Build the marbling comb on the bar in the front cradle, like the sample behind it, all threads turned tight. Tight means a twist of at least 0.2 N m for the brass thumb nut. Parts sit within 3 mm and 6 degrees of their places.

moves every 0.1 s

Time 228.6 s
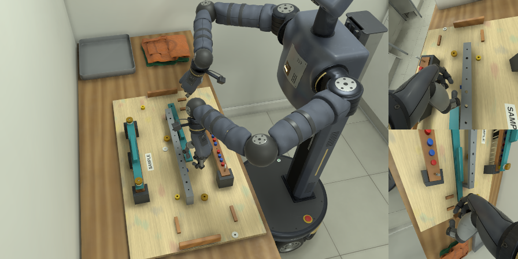C548 R505751540514570570438561451008t518530606i518564607m506544574r490540566l478539560e516697598 L500767453461592503439472575009t517470607i518436608m506457574r490460566l479460559e551697412

L500505500479518505500e484475522
L500505500478517504500e484480526
L500504500480515503500e486490526
L501504500484511502500e491496518
L501502500490507502500
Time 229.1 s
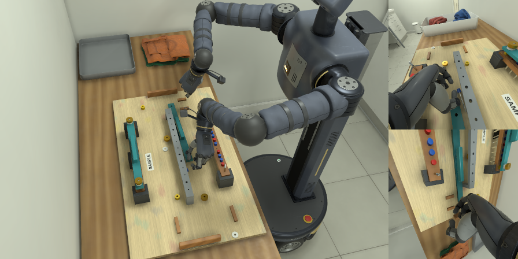C548 R505751540514571570438561450008t518530606i518564607m506544574r490540566l478539560e516697598 L500770452454587483464499593009t517470607i518436608m506457574r490460566l479460559e544689424

hold
L500500500
hold
hold
hold
L496508496500499499500
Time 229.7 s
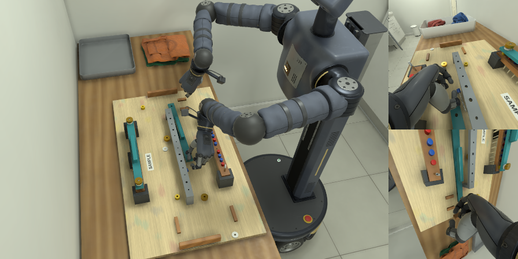C548 R505751540514571570438561450008t518530606i518564607m506544574r490540566l478539560e516697598 L500770452453586482465500594009t517470607i518436608m506457574r490460566l479460559e543689425

L492516493
L492519494
L493517497
L496513499
L499509500
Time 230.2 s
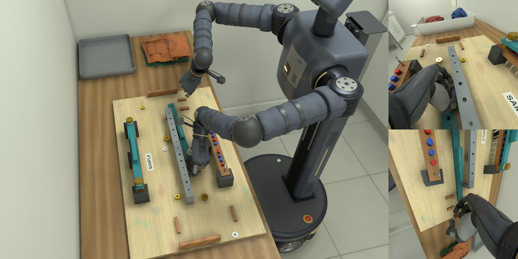C548 R505751540514571570438561450008t518530606i518564607m506544574r490540566l478539560e516697598 L496778450454587482464500593009t517470607i518436608m506457574r490460566l479460559e543695427

L500505500
hold
Lt500501500
hold
hold
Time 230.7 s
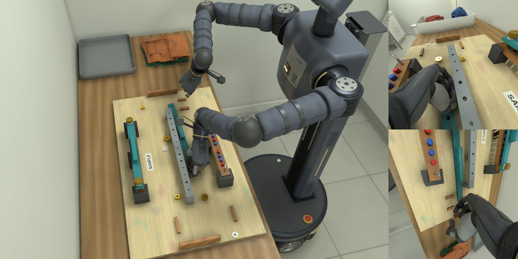C548 R505751540514571570438561450008t518530606i518564607m506544574r490540566l478539560e516697598 L496779450454587482464500593009t518470606i518436608m506457574r490460566l479460559e542695427

Lt500496500i501505500
hold
Li501505500
Lt499498501i500505500
Lt499498501i500505500
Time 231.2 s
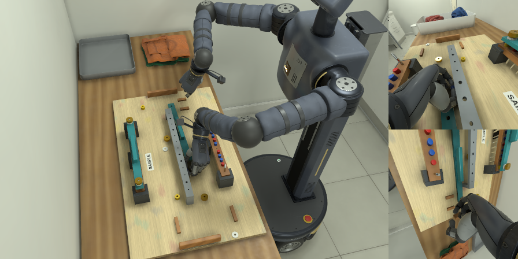C548 R505751540514571570438561450008t518530606i518564607m506544574r490540566l478539560e516697598 L496779450454587482464500593002t518466606i518442609m506457574r490460566l479460559e543695427

Li500501500
Lt500500499i501503498
Lt500496497i501507495m500500497r500500497l500500498
Lt501492495i502511493
Lm500500497r500500497l501500497
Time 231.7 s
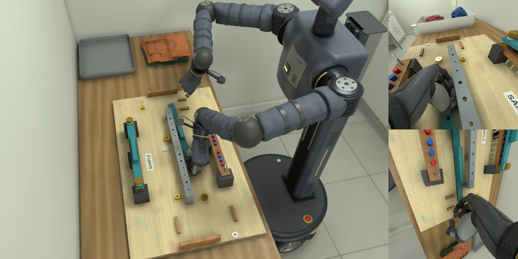C548 R505751540514571570438561450008t518530606i518564607m506544574r490540566l478539560e516697598 L496779450454587482464500593001t518466606i518443608m506456571r490460563l478460558e543695427

L500499500t501490496i502511495m500500497r500500497
L500496500t500493497i501508496m500500497r500500497l501499498
L501491500t500496498i501505498m500500497r500500497l501500498
L504486501m500500497r500500497l500500498
L505483501m500500497l500500498
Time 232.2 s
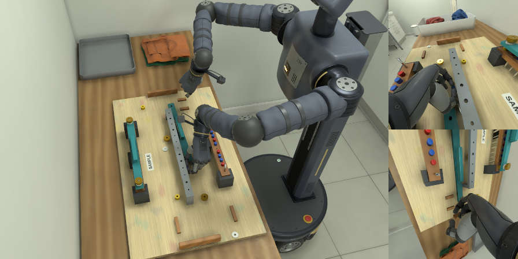C548 R505751540514570570438561450008t518530606i518564607m506544574r490540566l478539560e516697598 L497776450454587482464500593001t518466606i518443608m506456567r490460560l479460555e543693426

L503483500m500500497r500499497l500500498
L501486500
Lm500499498l500499498
hold
L500500500m500499498r499499499
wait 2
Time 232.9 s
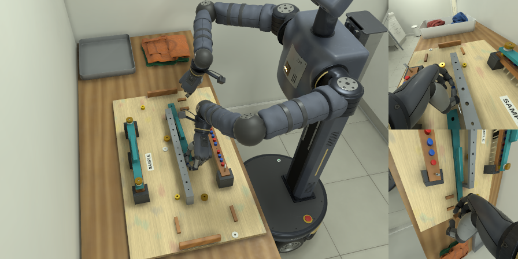C548 R505751540514571570438561450008t518530606i518564607m506544574r490540566l478539560e516697598 L498770450454587482464500593002t518466606i519443608m506455563r490458556l478459551e543690425

L500495500r500498499l500499499
L500487500501499500500
Re500500500 L501475498503497503500e503481493
L503467496506494507500e506470489
L504472494510489511500e510474483
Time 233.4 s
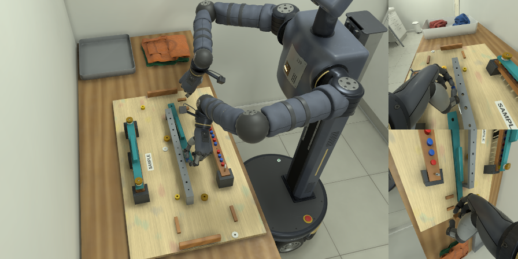C548 R504751540514571570438561450008t518530606i518564607m506544574r490540566l478539560e516697598 L498761449450585484460494591002t518466606i519443608m506455562r490457556l478458551e545682422

L505484493514485515500
L506492492516482516500
L505494491516481516500
L505496492516480515500
L505497493516480514500
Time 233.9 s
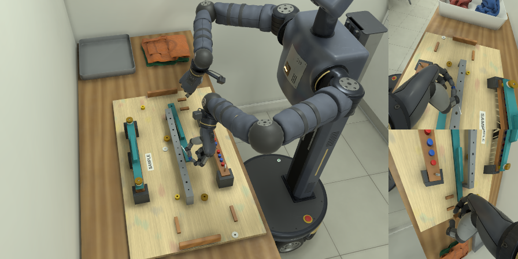C548 R505751539514571570438561450008t518530606i518564607m506544574r490540566l478539560e516697598 L500755445432572486440457568002t518466606i519443608m506455562r490457556l478458551e552681409

L505499494516479513500
L505500494515478512500
L504500494515478512500e514515483
L504500494515478512500e515515484
L504500494515477511500e514509486
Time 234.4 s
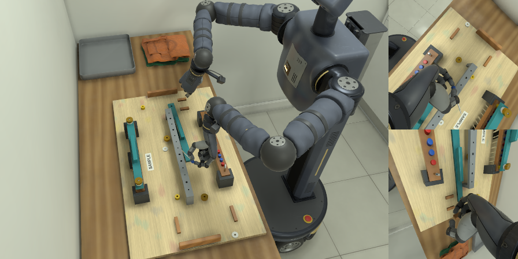C548 R505751540514571570438561450008t518530606i518564607m506544574r490540566l478539560e516697598 L502754442424560475435428525002t518466606i519443608m506455562r490457556l478458551e560687399

L503500495514476510500e512507488
L503501495514476509500
L503502495514476508500
L503501494514476508500
L503501494514476508500
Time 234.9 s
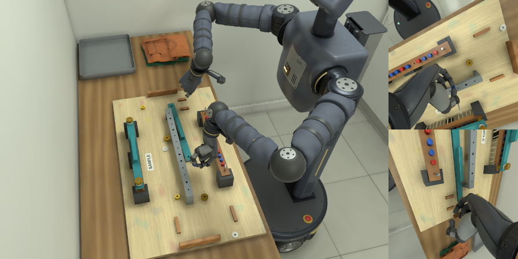C548 R505751540514571570438561450008t518530606i518564607m506544574r490540566l478539560e516697598 L504754439429557459446418481002t518466606i519443608m506455562r490457556l478458551e567691394

L502501495513475508500
L502502495513475507500
L502502494513475506500
L502502494513474506500
L501501494513474506500
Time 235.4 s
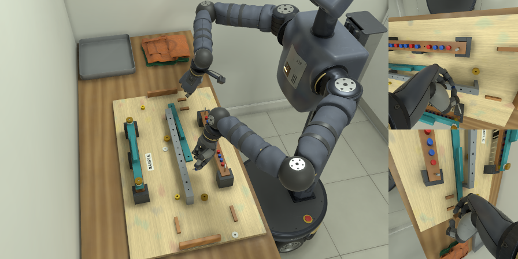C548 R505751540514571570438561450008t518530606i518564607m506544574r490540566l478539560e516697598 L506755435445560443475422442002t518466606i519443608m506455562r490457556l478458551e573696390

L501501494513474505500
L501501494513474505500
L502501494513474505500e511502494
L502501493512474505500
L501501494511476505500
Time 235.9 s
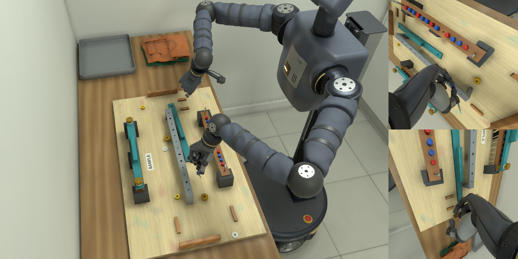C548 R505751540514571570438561450008t518530606i518564607m506544574r490540566l478539560e516697598 L507756431468571437516438423002t518466606i519443608m506455562r490457556l478458551e578698387

L501501496507485503500
hold
hold
L500500501500500500500
hold
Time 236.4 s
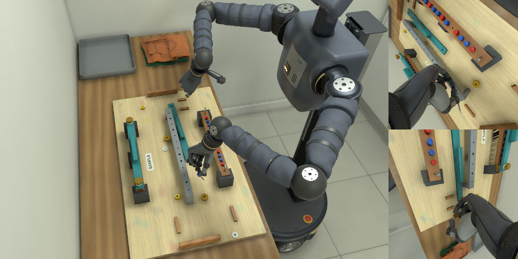C548 R505751540514571570438561450008t518530606i518564607m506544574r490540566l478539560e516697598 L508757430478575438533446422002t518466606i519443608m506455562r490457556l478458551e580699386

hold
L501500497505489501500
L501501494510478503500
L501501492512474504500
L502501491512473505500
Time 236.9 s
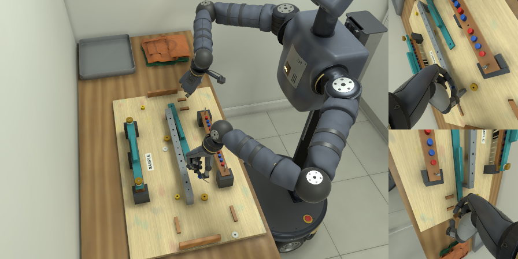C548 R505751540514571570438561450008t518530606i518564607m506544574r490540566l478539560e516697598 L509757428490582443554456428002t518466606i519443608m506455562r490457556l478458551e583700385

L502501491512473505500
L502502492512474504500
L502501492512474504500
L502502492511473505500e512499495
L503502492511473505500e513500495
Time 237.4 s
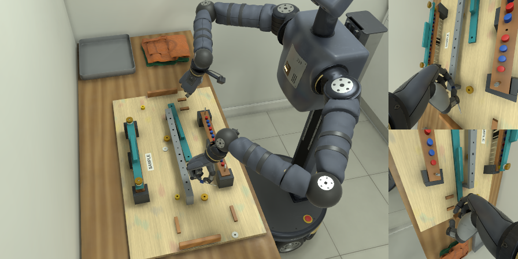C548 R505751540514571570438561450008t518530606i518564607m506544574r490540566l478539560e516697598 L511759424508593464589477460002t518466606i519443608m506455562r490457556l478458551e590702382

L503502491511474505500
L503502491512473505500
L503503491511473506500
L504503491511473506500
L504504491511474506500
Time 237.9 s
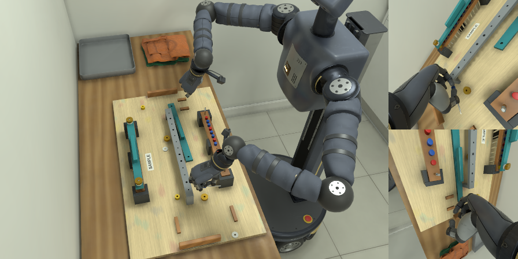C548 R505751540514571570438561451008t518530606i518564607m506544574r490540566l478539560e516697598 L513760420509599489600491505002t518466606i519443608m506455562r490457556l478458551e598704380

L504505491511474507500
L505505492511473507500
L505505491510473508500
L505506491510474508500
L506508492510474509500
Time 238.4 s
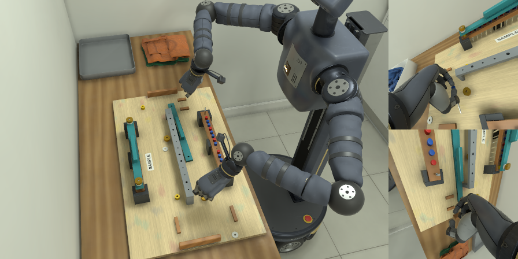C548 R505751540514571570438561450008t518530606i518564607m506544574r490540566l478539560e516697598 L515764416495599510586500551002t518466606i519443608m506455562r490457556l478458551e605706379

L506508492510474509500e510502499
L506509492510474510500
L506510492510474511500
L506513493509474512500
L506515493509475512500
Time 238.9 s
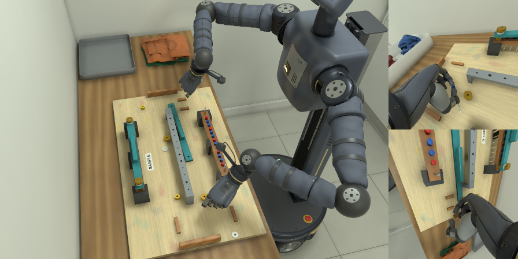C548 R505751540514571570438561450008t518530606i518564607m506544574r490540566l478539560e516697598 L517768413470594518557502582002t518466606i519443608m506455562r490456556l478458551e611709379

L506519493508478511500
L504520494506482510500
L502516497504489506500t500495497
L501510500
L500507500500499500500
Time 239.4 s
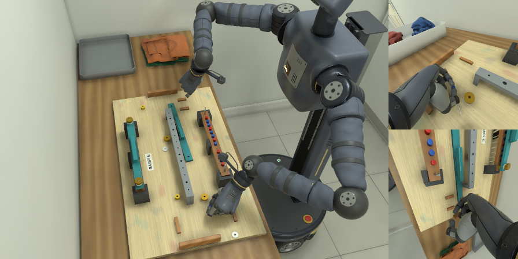C548 R505751540514571570438561450008t518530606i518564607m506544574r490540566l478539560e516697598 L518777410453587517533500594002t518466606i519443608m506455562r490456556l478458551e612715381

L500506500
L500505500
L500503500
L500502500
hold
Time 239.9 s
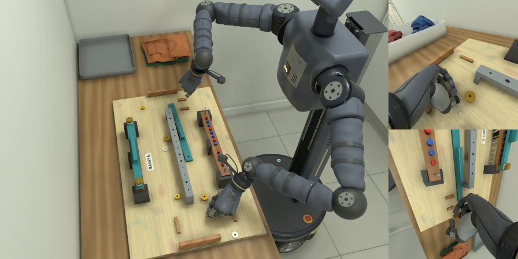C548 R505751540514570570438561450008t518530606i518564607m506544574r490540566l478539560e516697598 L518779410453587516533500595002t518466606i519443608m506455562r490456556l478458551e612717381

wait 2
Lt500497499i500502499
Lt501500500i500501500
Lt500502500i500498500
Lt500504501i500497500
Lt500505501i500495500
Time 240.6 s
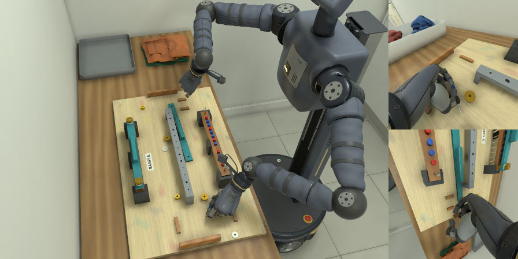C548 R505751540514571570438561450008t518530606i518564607m506544574r490540566l478539560e516697598 L518779410453587516533500594004t518468606i518442608m506455562r490456556l478458551e612717381

Lt499505501i499493500m500501503r500501502l500501501
Lm500501507r500504504l501503503
Lt499502499i499497499m500501509r500501505l500501504
L500499500t500500499r500501503l500501503
L500497500t500499499m500500505r500500506l500501506
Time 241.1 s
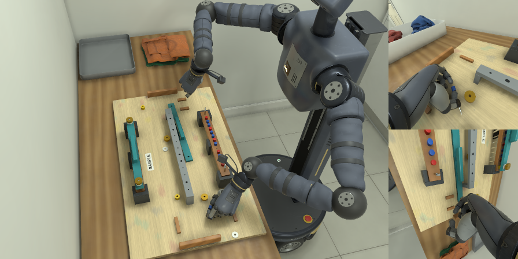C548 R505751540514570570438561450008t518530606i518564607m506544574r490540566l478539560e516697598 L518779410453587516533500594012t517472606i517435608m506457571r490459560l478460554e612717381

L500493500t500498500r500501505
L500490500m500500502r500501505
L500491501r500500502
hold
hold
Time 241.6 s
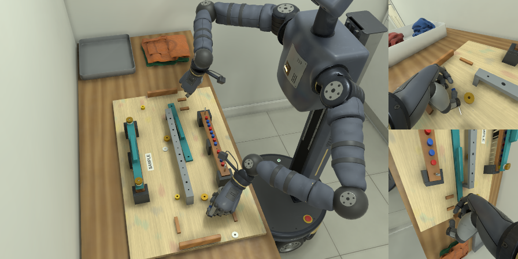C548 R505751540514571570438561450008t518530606i518564607m506544574r490540566l478539560e516697598 L518775411453587516533500594010t517471606i517435608m506457574r490460566l478461559e612715381

hold
R499500495497498500500 L501496499500504500500
R497500487493495501500 L501493499500510500500
R495500475486491502500 L501491499500518500500
R492501464479487502500 L502493499500524500500
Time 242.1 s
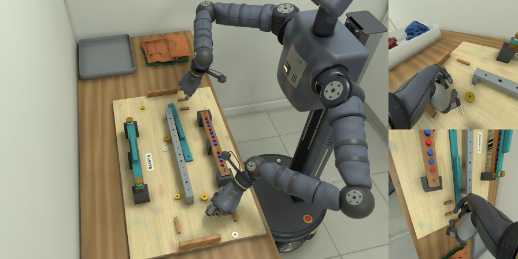C548 R503751533508578562441554440008t518530606i518564607m506544574r490540566l478539560e516698598 L518773411456587523546500589010t517471606i517435608m506457574r490460566l478461559e616711379

R490501460476484503500 L502495498500527500500
R489502459475484503500 L501497499501528500500
R489502459475484503500 L501498499501528500500
R489503460476484503500 L501499499500527500500
R490502465479486503500 L501499499500524501500
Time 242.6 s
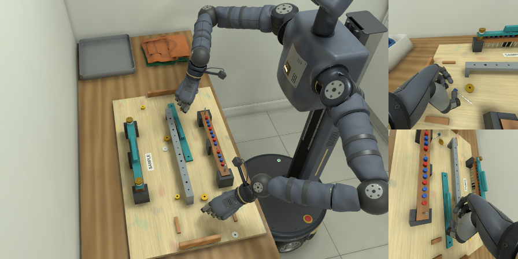C548 R498753512493596527460522411008t518530606i518564607m506544574r490540566l478539560e518705601 L519772411471587540580499559010t517471606i517435608m506457574r490460566l478461559e623701377

R491502470481488502500 L500499499500521501500e497488498
R492502472482489502500 L500499499500519500500
R492502474483490502500 L500499499500518500500
R493503475485490502500 L501500501500517500500
R493503475485490502500e501510495 L500500501500517500500
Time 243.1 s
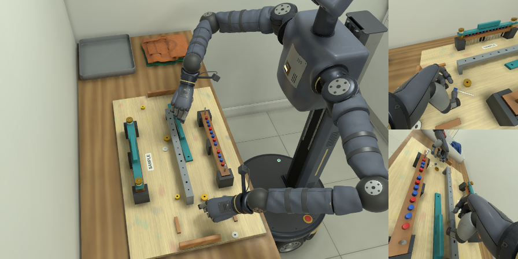C548 R493754494487599490482488402008t518530606i518564607m506544574r490540566l478539560e520712600 L520771410488587548597500524010t517471606i517435608m506457574r490460566l478461559e621697376

R492503470482488502500 L500501501500521500500
R490505465479486502500 L500502501500525500500e489514502
R488505461477485503500e505534475 L500503501500527500500
R486505460477485503500e513549463 L501505501500528500500
R489505467479487503500 L500506501500522501500
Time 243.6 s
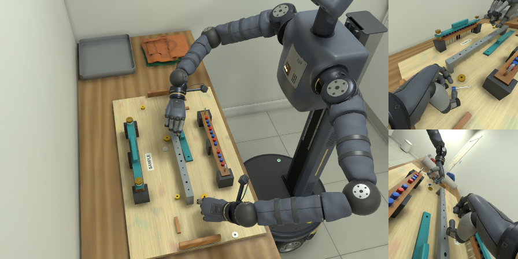C548 R487756473491587452507452412008t518530606i518564607m506544574r490540566l478539560e523727588 L521773411511587548598499480010t517471606i517435608m506457574r490460566l478461559e613703377

R493504477484490502500 L500506501501514501500
R497501487491495502500 L501504501500507500500
hold
R501500499499499501500
R500499500
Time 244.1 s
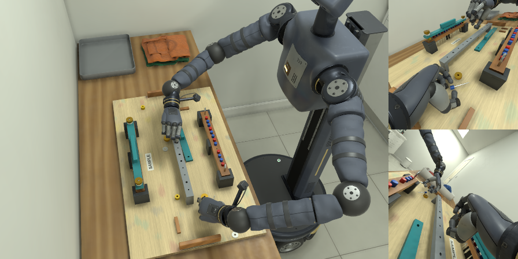C548 R486756466495578438516440422008t518530606i518564607m506544574r490540566l478539560e526736579 L521775411517587547594500467010t517470606i517435608m506457574r490460566l478461559e609706378

R500500500500500500500
hold
hold
L500501500
L496505501
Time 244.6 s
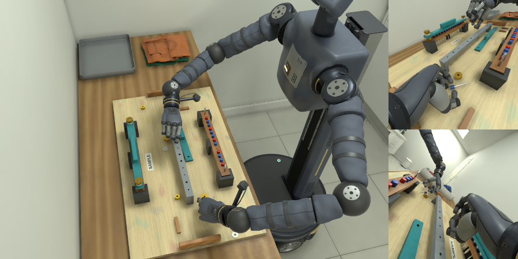C548 R486756466495578438516439422008t518530606i518564607m506544574r490540566l478539560e526736579 L521775411517587547594500467010t517471606i517435608m506457574r490460566l478461559e609706378

L493510503
L492512504
L494511503
L497508501
L499506500
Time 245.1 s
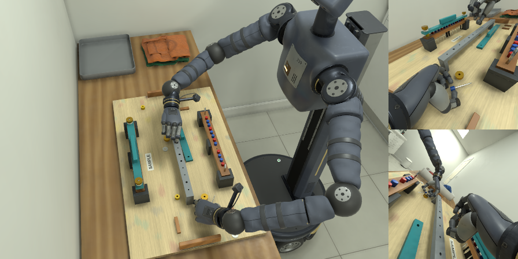C548 R486756466495578438516439422008t518530606i518564607m506544574r490540566l478539560e526736579 L518780412517587547594500467010t517471606i517435608m506457574r490460566l478461559e605710380

hold
L500502500
hold
Li500501500
Lt500497500i501504500
Lt500496500i501505500
hold
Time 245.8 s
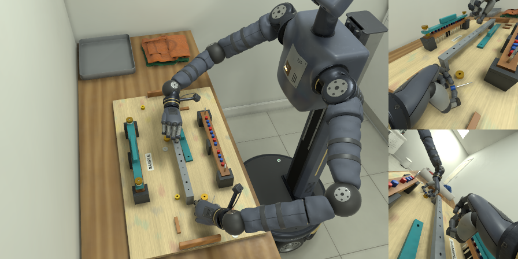C548 R486756466495578438516439422008t518530606i518564607m506544574r490540566l478539560e526736579 L518781412516587547594500467007t518469606i518439608m506457574r490460566l478461559e605710380

L500501501t499496500i500505500
Li500505500
hold
Lt500497500i501505500
Lt500499499i500502499l501500500
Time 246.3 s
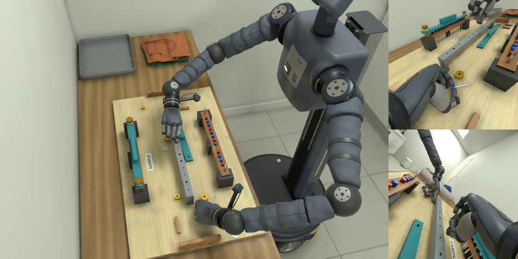C548 R486756466495578438516439422008t518530606i518564607m506544574r490540566l478539560e526736579 L518781412517587547594500467002t518467607i519443608m506457574r490460566l478461559e605710380

Lt500495497i501505497m500500498r500500498l501499498
Lt501491495i502508494m500500497r500500497
Lt501490495i502508495m500500497l501500497
L500496500t500493497i501507497m500500497r500500497l501500498
L500491500t500496499i500504499m500500497r500500497l500500498
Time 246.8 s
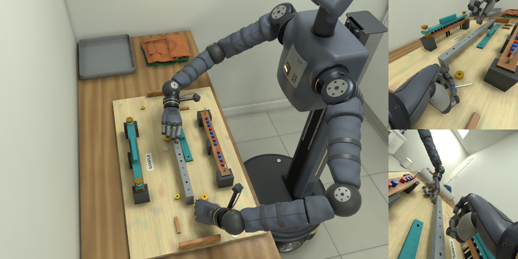C548 R486756466495578438516439422008t518530606i518564607m506544574r490540566l478539560e526736579 L518780412517587547594500467000t518465605i519444607m506457570r490460562l479461556e605710380

L500487500m500500497l500500498
L500486500m500500497r500500497l500500498
L500491500m500500497l500499498
L500497500
Li500505497m500500497r500499497l500499498
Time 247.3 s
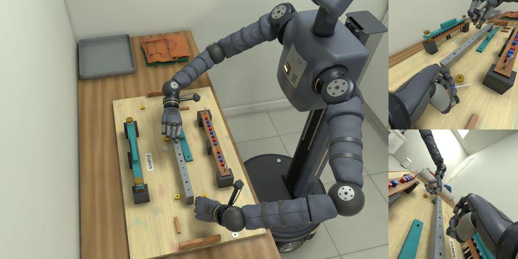C548 R486756466495578438516439422008t518530606i518564607m506544574r490540566l478539560e526736579 L518776412517587547594500467000t518465606i519444608m506457566r490460559l479460553e606708379

hold
hold
L500495501m500499499r499499499l500499499
L500488501
L501476506496499502500
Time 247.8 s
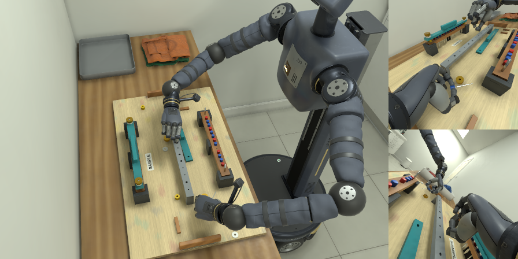C548 R486756466495578438516439422008t518530606i518564607m506544574r490540566l478539560e526736579 L518773412517587547594500467001t518466606i519444608m506456563r490458556l478458551e607707379

L503467514491499503500r500498499
L505467524483498505500
L505473531478497507500i501506497
L505478534477498508500t501494497i502507496
L504483533477498508500t501493497i502508496e494492499
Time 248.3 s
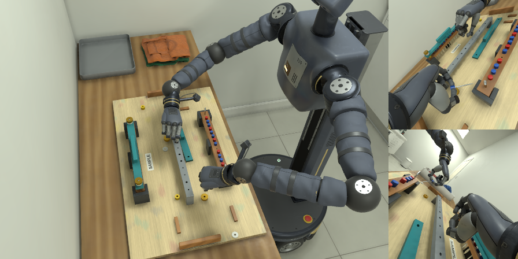C548 R486756466495578438516439422008t518530606i518564607m506544574r490540566l478539560e526736579 L520758425505599514595500470001t518465606i519444608m506456563r490457556l478458551e612698377

L501485533477497509500t501492496i502509495e482498502
L496485533476497509500t501491495i501510494
L490484535474497510500t501490495
L483484536474496510500
L481485540474496510500
